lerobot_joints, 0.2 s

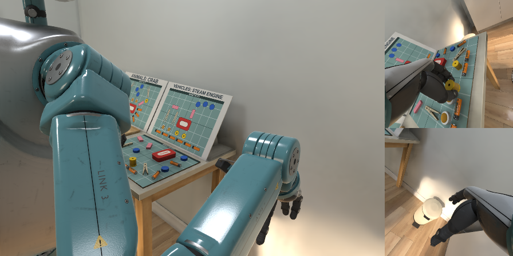R joints -28 47 43 132 57 -73 9, 350 -444 884, 0 0 -100, 100 0 0, 96, tips 15 -12 123, 21 106 124, 4 106 125. L joints 47 82 -73 131 50 -32 16, 364 265 806, 0 0 -100, -72 69 0, 20, tips 15 -29 124, 24 -64 125, 7 -63 125. Torso joints 266. Base. Camera -80 -613 1242, 67 66 -34, 71 -70 4
{"right_j1.pos": -28.2, "right_j2.pos": 47.0, "right_j3.pos": 43.4, "right_j4.pos": 132.1, "right_j5.pos": 57.3, "right_j6.pos": -72.6, "right_j7.pos": 8.6, "right_grip.pos": 100, "right_thumb_x.pos": 15.0, "right_thumb_y.pos": -11.9, "right_thumb_z.pos": 123.1, "right_index_x.pos": 21.2, "right_index_y.pos": 105.6, "right_index_z.pos": 124.3, "right_middle_x.pos": 4.0, "right_middle_y.pos": 106.2, "right_middle_z.pos": 125.3, "left_j1.pos": 46.7, "left_j2.pos": 82.2, "left_j3.pos": -72.8, "left_j4.pos": 130.7, "left_j5.pos": 50.2, "left_j6.pos": -32.5, "left_j7.pos": 16.0, "left_grip.pos": 21, "left_thumb_x.pos": 15.3, "left_thumb_y.pos": -28.6, "left_thumb_z.pos": 123.8, "left_index_x.pos": 24.3, "left_index_y.pos": -64.2, "left_index_z.pos": 125.1, "left_middle_x.pos": 6.5, "left_middle_y.pos": -63.3, "left_middle_z.pos": 124.6, "t1.pos": 265.9, "forward.pos": 0.0, "left.pos": 0.0, "turn_left.pos": 0.0}

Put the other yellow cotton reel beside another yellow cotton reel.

{"right_j1.pos": -28.2, "right_j2.pos": 47.0, "right_j3.pos": 43.1, "right_j4.pos": 132.0, "right_j5.pos": 57.2, "right_j6.pos": -72.5, "right_j7.pos": 8.6, "right_grip.pos": 100, "right_thumb_x.pos": 15.0, "right_thumb_y.pos": -11.9, "right_thumb_z.pos": 123.1, "right_index_x.pos": 21.2, "right_index_y.pos": 105.6, "right_index_z.pos": 124.3, "right_middle_x.pos": 4.0, "right_middle_y.pos": 106.1, "right_middle_z.pos": 125.3, "left_j1.pos": 53.6, "left_j2.pos": 77.3, "left_j3.pos": -76.2, "left_j4.pos": 129.4, "left_j5.pos": 50.8, "left_j6.pos": -36.9, "left_j7.pos": 17.9, "left_grip.pos": 6, "left_thumb_x.pos": 16.3, "left_thumb_y.pos": -38.1, "left_thumb_z.pos": 121.8, "left_index_x.pos": 23.3, "left_index_y.pos": -59.7, "left_index_z.pos": 124.1, "left_middle_x.pos": 6.0, "left_middle_y.pos": -58.9, "left_middle_z.pos": 123.2, "t1.pos": 266.8, "forward.pos": 0.0, "left.pos": 0.2, "turn_left.pos": 0.0}
